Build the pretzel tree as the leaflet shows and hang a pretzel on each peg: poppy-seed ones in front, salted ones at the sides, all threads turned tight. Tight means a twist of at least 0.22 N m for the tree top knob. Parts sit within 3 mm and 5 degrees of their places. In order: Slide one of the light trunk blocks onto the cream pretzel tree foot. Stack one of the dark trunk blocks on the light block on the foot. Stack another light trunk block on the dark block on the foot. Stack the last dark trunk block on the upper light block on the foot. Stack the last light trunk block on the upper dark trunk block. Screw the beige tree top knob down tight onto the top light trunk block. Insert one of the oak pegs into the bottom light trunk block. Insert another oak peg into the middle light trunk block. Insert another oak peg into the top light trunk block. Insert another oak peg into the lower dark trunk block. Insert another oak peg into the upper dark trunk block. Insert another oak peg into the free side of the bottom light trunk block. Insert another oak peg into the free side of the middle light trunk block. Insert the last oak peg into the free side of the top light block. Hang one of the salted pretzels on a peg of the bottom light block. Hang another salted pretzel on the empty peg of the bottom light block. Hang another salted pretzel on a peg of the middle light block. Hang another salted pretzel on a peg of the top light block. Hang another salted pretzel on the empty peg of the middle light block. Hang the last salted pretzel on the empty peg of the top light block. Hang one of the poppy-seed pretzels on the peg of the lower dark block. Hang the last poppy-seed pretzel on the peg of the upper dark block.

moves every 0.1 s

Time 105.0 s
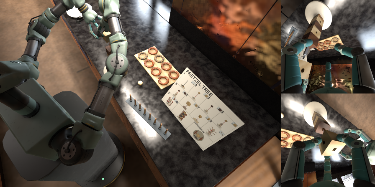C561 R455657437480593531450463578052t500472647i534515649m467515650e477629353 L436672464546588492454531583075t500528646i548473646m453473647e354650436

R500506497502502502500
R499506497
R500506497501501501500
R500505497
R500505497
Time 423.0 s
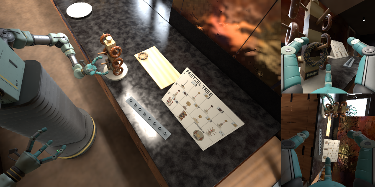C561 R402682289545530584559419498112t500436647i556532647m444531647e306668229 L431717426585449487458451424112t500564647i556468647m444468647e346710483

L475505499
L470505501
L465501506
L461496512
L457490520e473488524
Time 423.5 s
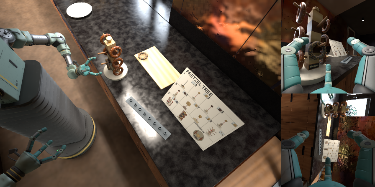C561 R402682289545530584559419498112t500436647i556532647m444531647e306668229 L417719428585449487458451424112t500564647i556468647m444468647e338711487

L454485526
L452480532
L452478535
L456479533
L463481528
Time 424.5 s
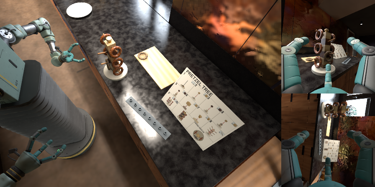C561 R402682289545530584559419498112t500436647i556532647m444531647e306668229 L387707448585449487458451424112t500564647i556468647m444468647e312694505

hold
hold
hold
L499500500
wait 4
B507500502
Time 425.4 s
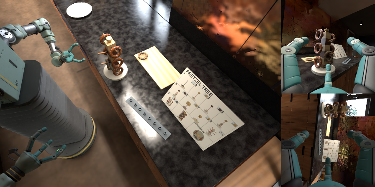C561 R402682289545530584559419498112t500436647i556532647m444531647e306668229 L387707448585449487458451424112t500564647i556468647m444468647e312694505

B520500506
B533500510
B544500513
B552500515
L503500501 B555500517
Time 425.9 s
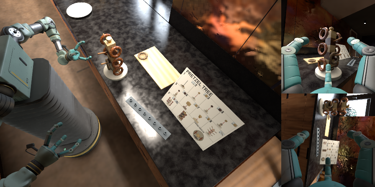C561 R422682297542530586559419500112t500436647i556532647m444531647e329667233 L401707455585449490461451422112t500564647i556468647m444468647e324694510

B553500516
B547500514
B537500511
B525500508
hold
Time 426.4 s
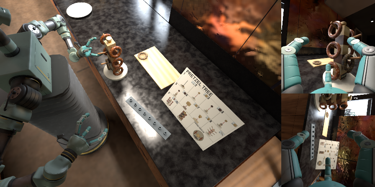C561 R447682308538531587559419503112t500436647i556532647m444531647e355668240 L419707465586449494465451421112t500564647i556468647m444468647e338694516

hold
hold
hold
hold
hold
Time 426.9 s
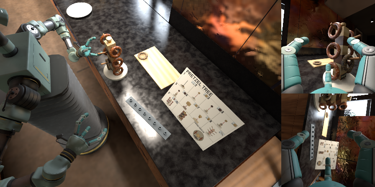C561 R446682307538530587558419503112t500436647i556532647m444531647e356668240 L418706464585448494465451420112t500564647i556468647m444468647e339694516

hold
hold
hold
hold
hold
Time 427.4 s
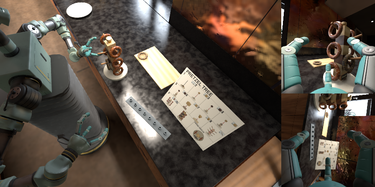C561 R447682308538530587558419503112t500436647i556532647m444531647e356668240 L418707464586449494465451420112t500564647i556468647m444468647e339694516

hold
L495503503499502503500t500497500i497502500m504501500
L489507505497505507500t500487501i484509501m516508501
L482511508495508512500t500497500i496502500m504502500
L477514510493509515500t500488499i485509499m515509499
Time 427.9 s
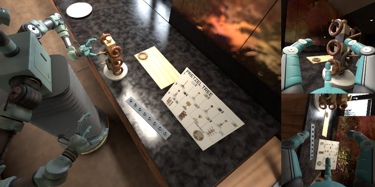C561 R447682308538530587559419503112t500436647i556532647m444531647e356668240 L416709466589455491465446424093t500556647i547473647m454473647e335691517

L473518512491511519500t500504499i506496499m494497499
L472521514489512522500
L478520515489512523500
L488516516489510523500i504498500
L505509515490508522500
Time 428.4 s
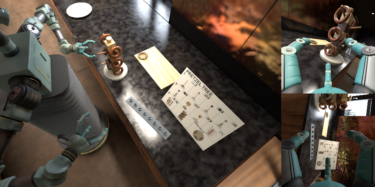C561 R447682308538530587558419503112t500436647i556532647m444531647e356668240 L406719472597484480474424440104t500560646i552470647m448470646e322675521

L520503514491506520500
L539495513492505518500
L552490513493504516500
L562485513494503515500
L565484512494503515500
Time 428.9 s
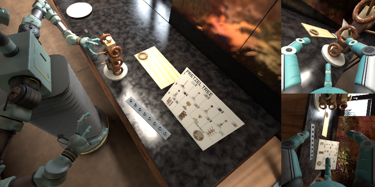C561 R447682308538530587559419503112t500436647i556532647m444531647e356668240 L424718478596508472493412453105t500560646i553470647m448470646e322668522

L567483512494502514500e535500504
L567483511494501514500e542498504
L567485510495501514500
L567487509495501515500
L565493506494500515500
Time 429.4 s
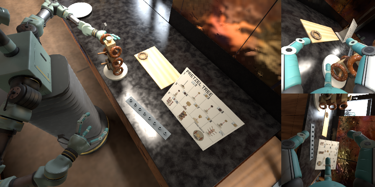C561 R447682308538530587559419503112t500436647i556532647m444531647e356668240 L455712483591526468512409461105t500560646i553470647m448470646e341668523

L564498503494500515500
L561506499495499515500
L560511496496499516500
L558516493496498516500
L556519491496498515500
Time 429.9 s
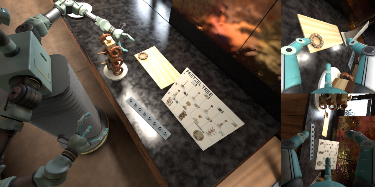C561 R447682308538530587559419503112t500436647i556532647m444531647e356668240 L484716483583544465535411469105t500560646i553470647m448470646e372661517

L549519491496498513500
L542516492497498511500
L532512494498498509500
L524509495499498507500
L513505497
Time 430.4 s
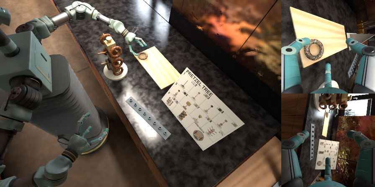C561 R447682307538530587559419503112t500436647i556532647m444531647e356668240 L503724479575556464550417475105t500560646i553470647m448470646e394664505

hold
hold
L498498502500500500500
hold
hold
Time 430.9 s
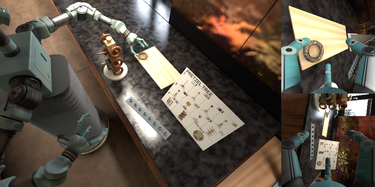C561 R447682307538530587559419503112t500436647i556532647m444531647e356668240 L505724479574557465552418475105t500560646i553470647m448470646e395664503

L499499500
hold
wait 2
L501504499
L504510498
L506517496
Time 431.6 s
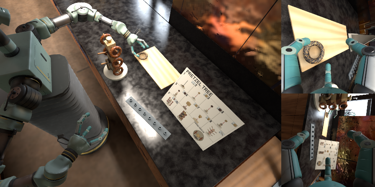C561 R447682307538530587559419503112t500436647i556532647m444531647e356668240 L506727478574557465552418475105t500560646i553470647m448470646e396666502

L507519496
L505518497
L503516499
L500513500
L499509500
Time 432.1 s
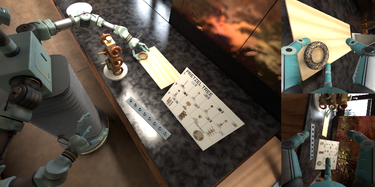C561 R447682307538530587559419503112t500436647i556532647m444531647e356668240 L508735477574558465552418475105t500560646i553470647m448470646e399674498

L498504500
hold
hold
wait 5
Li485509500m515508500
hold
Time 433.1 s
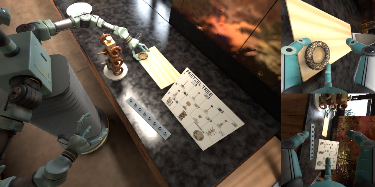C561 R447682307538530587559419503112t500436647i556532647m444531647e356668240 L508736477574557465552418475100t500560646i550472647m451472646e399675498

Li487507499m513507500
Li480507498m519508499
Li480506498
Li480505498m518505498
Li481503498m518502498
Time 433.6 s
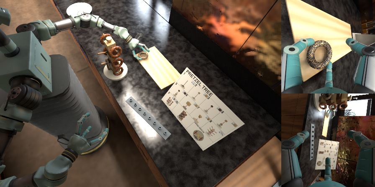C561 R447682307538530587559419503112t500436647i556532647m444531647e356668240 L508736477574557465552418475093t500560646i546478647m454478647e399675498

hold
hold
L499493500
L498488500
L497480500501500500500
L495475500503501500500
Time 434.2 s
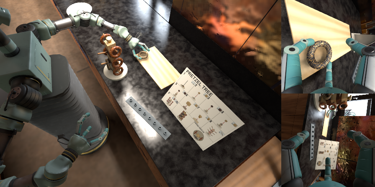C561 R447682307538530587559419503112t500436647i556532647m444531647e356668240 L508733477574558465552418475092t500561646i546478647m454478647e399672499

L492464499506503499500
L487456498510506499500
L481447496514509499500
L476441495518511500500
L472437493522514500500
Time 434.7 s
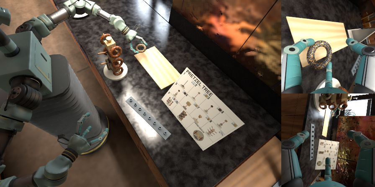C561 R447682308538530587559419503112t500436647i556532647m444531647e356668240 L502713476571562468547423456092t500561646i546478647m454478647e395649504

L470434493524516501500
L468433492524517501500e479439497
L468432492524518502500e475455501
L468433493524518502500e475467503
L468432494524519502500
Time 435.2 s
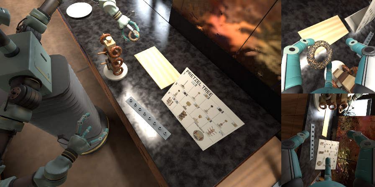C561 R447682307538530587559419503112t500436647i556532647m444531647e356668240 L488684472563574476532448421092t500561646i546478647m454478647e385622504

L468432493523520503500
L468432492523521503500
L468434490522521504500
L468437488521521505500
L466446484520521505500
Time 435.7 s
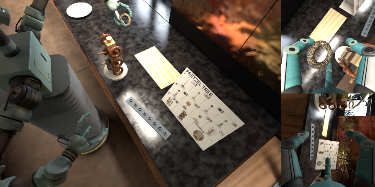C561 R447682307538530587559419503112t500436647i556532647m444531647e356668240 L474654469553584486505481402092t500561646i546478647m454478647e375604498

L465457478519521506500
L462472471518521506500e487470478
L461486463517520506500e491477481
L458500456516520506500e495484486
L457510451515519506500
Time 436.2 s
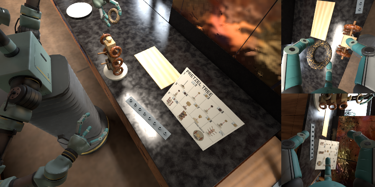C561 R447682307538530587559419503112t500436647i556532647m444531647e356668240 L457643455543590496473508404092t500561646i546478647m454478647e369592490

L456517448514519507500
L456520448513519507500
L457524451512519507500
L459528456511518507500
L463534464510517507500e515491475
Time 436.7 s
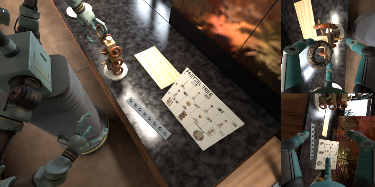C561 R447682307538530587559419503112t500436647i556532647m444531647e356668240 L438654432533594505445523420092t500561646i546478647m454478647e371585480

L467540471510516507500
L472546480509515507500
L475550487508515507500
L480549492506513506500
L483544496505511505500
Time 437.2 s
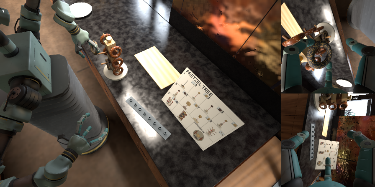C561 R447682307538530587559419503112t500436647i556532647m444531647e356667240 L425675422525596512425526439092t500561646i546478647m454478647e382585471

L487534498504508504500
L489525499503506503500e517507488
L493514499e510503491
Le504501495
hold
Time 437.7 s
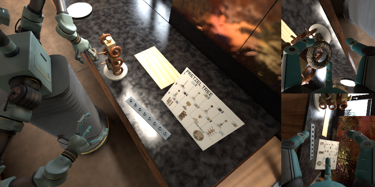C561 R447682307538530587559419503112t500436647i556532647m444531647e356667240 L422686421522597514419526447092t500561646i546478647m454478647e389588467

L498499501
hold
hold
hold
L501501502501500499500
L504503504502500497500
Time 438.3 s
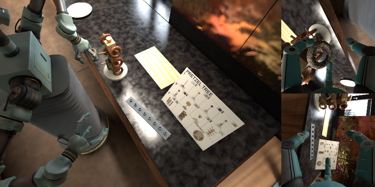C561 R447682307538530587559419503112t500436647i556532647m444531647e356667240 L422686421522597514419526447092t500561646i546478647m454478647e389588467

L508506506503500495500
L511507508504500494500
L513508509504499494500
L514508510503499495500
L513507510
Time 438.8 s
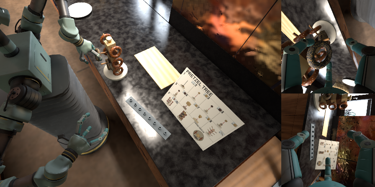C561 R447682307538530587559419503112t500436647i556532647m444531647e356667240 L427690425529594519422535448092t500561646i546478647m454478647e392589464

L513506510
L510505509
L508505507
L504505504
L501505502
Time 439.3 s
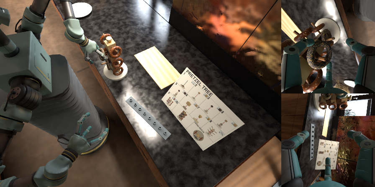C561 R447682308538530587559419503112t500436647i556532647m444531647e356667240 L433693428530593520422536448092t500561646i546478647m454478647e395592466

L499504500
L498503500
hold
hold
hold
Li491502500m509502500
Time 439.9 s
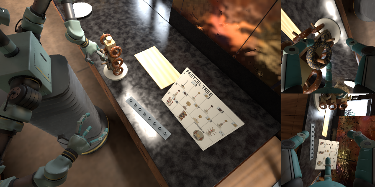C561 R447682307538530587559419503112t500436647i556532647m444531647e356667240 L433694428530593520422536448092t500561646i545477647m454477647e396592465

Li499500500m500501500
Lt500502500i501499500m499499500
Lt500503500i502499500m498499500
Lt500505500i503498500m498498500
Lt500507500i508494500m492494500
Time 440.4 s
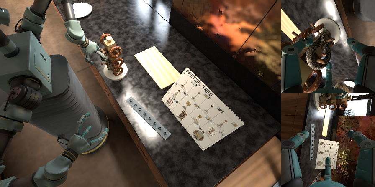C561 R447682307538530587559419503112t500436647i556532647m444531647e356667240 L433695428530593520422536448099t500564646i549476647m451476647e396593465

Lt500503500i508493500m492493500
Lt500499500i505494500m495494500
Lt500497500
hold
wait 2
L496496499
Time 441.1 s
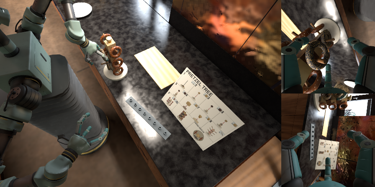C561 R447682307538530587559419503112t500436647i556532647m444531647e356667240 L433695428530593520422536448112t500565646i555468647m445469647e396593465

L493493498
L489489495
L487487493
L485483489498500499500
L486479486496501499500
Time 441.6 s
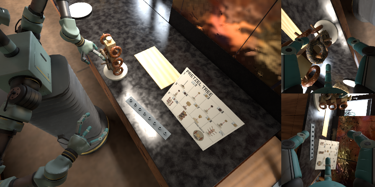C561 R447682307538530587559419503112t500436647i556532647m444531647e356667240 L428689424531593519422536448112t500564646i556468647m445469647e393589464

L489473482492502499500
L495469478489502498500
L501465472483503497500e483498520
L507462468479503497500
L512459465475504497500
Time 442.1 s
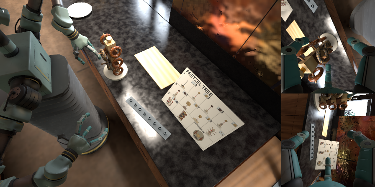C561 R447682307538530587559419503112t500436647i556532647m444531647e356667240 L428674411535594495421526444112t500564646i555468647m445469647e385587471

L515458463472505497500
L517458462471506496500
L516459463472505497500
L514463467475505497500
L512468472479504498500
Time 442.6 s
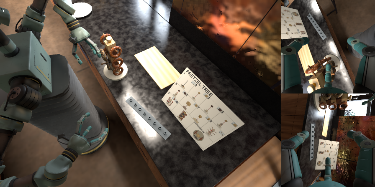C561 R447682308538530587559419503112t500436647i556532647m444531647e356667240 L436656393537581455418506443112t500564646i556468647m445469647e386596483

L509475478483503498500
L506481483487502499500e507511504
L503489491492502499500e504506502
Le502503501
hold
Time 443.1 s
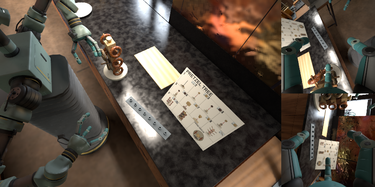C561 R447682307538530587559419503112t500436647i556532647m444531647e356668240 L439650387536573442416499446112t500564646i556468647m445469647e389601485

L498499501
hold
hold
hold
hold
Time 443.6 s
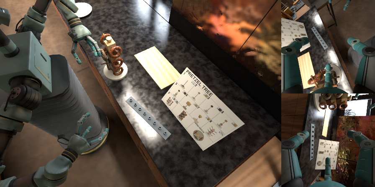C561 R447682307538530587559419503112t500436647i556532647m444531647e356668240 L439650387536573442416499446112t500564646i556468647m445469647e389601485

hold
hold
hold
hold
hold
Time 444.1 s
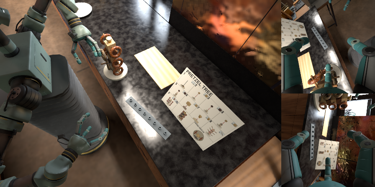C561 R447682307538530587559419503112t500436647i556532647m444531647e356668240 L439650387536573442416499446112t500564646i556468647m445469647e389601485

done
